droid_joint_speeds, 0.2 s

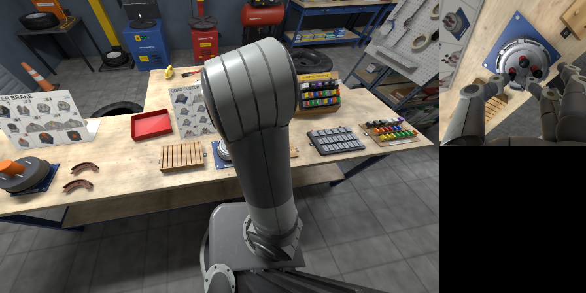R joints -55 20 -49 117 4 59 116, 503 99 129, 0 0 -100, -73 -68 0, 8, tips 0 -17 176, 30 94 176, 0 14 177, -30 95 176. Torso joints 747. Camera 12 154 746, 58 -2 -82, -4 -100 0

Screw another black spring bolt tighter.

[-0.36, 0.16, -0.45, 0.01, 0.26, 0.09, 1.60, 1.00, 0.000, 0.000, 0.000, 0.000, 0.000, 0.000, 0.000, 0.000, 0.000, 0.000, 0.000, 0.000, -0.001]
